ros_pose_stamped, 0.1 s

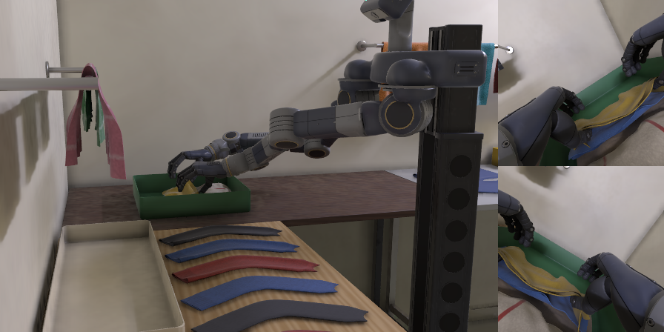R 637 -404 66, 47 32 -82, 81 23 55, 40, tips 15 20 124, 21 74 125, 4 75 125, -13 75 122, -28 77 109. L 601 -247 63, 55 -12 -83, -84 -5 -54, 40, tips 15 -20 124, 21 -74 125, 4 -75 125, -13 -75 122, -28 -77 109. Base. Camera 529 1453 468, -7 -98 -19, -100 7 0
right_pose: {position: {x: 0.6369, y: -0.4043, z: 0.0662}, orientation: {x: 0.554, y: 0.778, z: 0.278, w: 0.102}}
right_gripper: {position: 0.0398}
right_thumb: {thumb_x: 0.0149, thumb_y: 0.0197, thumb_z: 0.1241}
right_index: {index_x: 0.0208, index_y: 0.0743, index_z: 0.1252}
right_middle: {middle_x: 0.0041, middle_y: 0.0745, middle_z: 0.1251}
right_ring: {ring_x: -0.0126, ring_y: 0.0749, ring_z: 0.1216}
right_little: {little_x: -0.0276, little_y: 0.0771, little_z: 0.1095}
left_pose: {position: {x: 0.6012, y: -0.2469, z: 0.0626}, orientation: {x: -0.681, y: 0.672, z: -0.246, w: 0.156}}
left_gripper: {position: 0.0399}
left_thumb: {thumb_x: 0.0152, thumb_y: -0.0196, thumb_z: 0.1242}
left_index: {index_x: 0.0209, index_y: -0.0742, index_z: 0.1251}
left_middle: {middle_x: 0.0041, middle_y: -0.0747, middle_z: 0.1250}
left_ring: {ring_x: -0.0126, ring_y: -0.0749, ring_z: 0.1218}
left_little: {little_x: -0.0279, little_y: -0.0770, little_z: 0.1091}
base: {forward: 0.0000, left: 0.0000, turn_left: 0.000}

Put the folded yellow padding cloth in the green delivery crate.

right_pose: {position: {x: 0.6365, y: -0.4098, z: 0.0666}, orientation: {x: 0.555, y: 0.778, z: 0.278, w: 0.102}}
right_gripper: {position: 0.0396}
right_thumb: {thumb_x: 0.0150, thumb_y: 0.0194, thumb_z: 0.1241}
right_index: {index_x: 0.0208, index_y: 0.0744, index_z: 0.1252}
right_middle: {middle_x: 0.0041, middle_y: 0.0746, middle_z: 0.1251}
right_ring: {ring_x: -0.0125, ring_y: 0.0750, ring_z: 0.1216}
right_little: {little_x: -0.0277, little_y: 0.0772, little_z: 0.1094}
left_pose: {position: {x: 0.5995, y: -0.2394, z: 0.0630}, orientation: {x: -0.681, y: 0.672, z: -0.246, w: 0.156}}
left_gripper: {position: 0.0397}
left_thumb: {thumb_x: 0.0153, thumb_y: -0.0193, thumb_z: 0.1242}
left_index: {index_x: 0.0208, index_y: -0.0743, index_z: 0.1251}
left_middle: {middle_x: 0.0042, middle_y: -0.0748, middle_z: 0.1249}
left_ring: {ring_x: -0.0126, ring_y: -0.0745, ring_z: 0.1217}
left_little: {little_x: -0.0279, little_y: -0.0772, little_z: 0.1091}
